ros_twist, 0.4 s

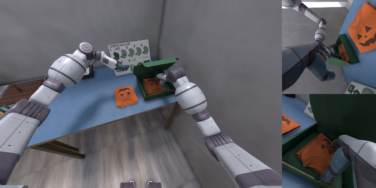R 780 -163 856, 5 2 -100, 94 32 6, 119, tips 22 -13 151, 30 130 153, 6 130 154. L 828 141 1036, 61 -62 -49, 72 69 2, 61, tips 22 -17 153, 30 -99 154, 6 -99 154. Base. Head 0 50. Camera 183 0 1457, 64 0 -77, 0 -100 0

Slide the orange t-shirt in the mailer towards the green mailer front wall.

right_twist: {linear: {x: -0.011, y: -0.002, z: -0.001}, angular: {x: 0.00, y: 0.00, z: 0.00}}
right_gripper: {position: 0.119}
right_thumb: {thumb_x: 0.003, thumb_y: 0.015, thumb_z: 0.002}
right_index: {index_x: 0.000, index_y: 0.000, index_z: 0.000}
right_middle: {middle_x: 0.000, middle_y: 0.000, middle_z: 0.000}
left_twist: {linear: {x: 0.000, y: 0.000, z: 0.000}, angular: {x: 0.00, y: 0.00, z: 0.00}}
left_gripper: {position: 0.062}
left_thumb: {thumb_x: 0.000, thumb_y: 0.000, thumb_z: 0.000}
left_index: {index_x: 0.000, index_y: 0.000, index_z: 0.000}
left_middle: {middle_x: 0.000, middle_y: 0.000, middle_z: 0.000}
cmd_vel: {linear: {x: 0.000, y: 0.000}, angular: {z: 0.000}}
head: {pan: 0.00, tilt: 0.00}
